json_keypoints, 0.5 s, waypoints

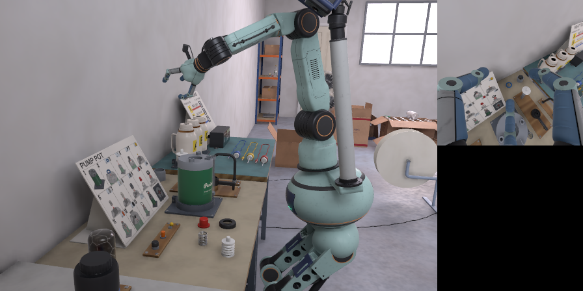R 497 10 476, 62 -62 -49, -79 -48 -39, 77, tips 0 -49 147, 39 22 147, -39 22 147. Base. Camera 318 1403 582, 1 -97 -24, -100 -2 2
{"arm": {"points": [422.9, 83.7, 535.2, 535.0, 32.9, 495.2, 458.7, -13.6, 457.8], "thumb": [0.0, -49.5, 146.7], "index": [39.0, 22.3, 146.8], "middle": [-39.0, 22.3, 146.9]}, "base": [0.0, 0.0, 0.000]}

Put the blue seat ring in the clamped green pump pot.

{"arm": {"points": [517.6, -5.2, 516.5, 603.7, -73.9, 458.5, 548.5, -78.8, 420.9], "thumb": [0.0, -37.4, 145.2], "index": [28.6, 16.7, 144.5], "middle": [-28.6, 16.7, 144.5]}, "base": [0.1, 0.1, 0.000]}
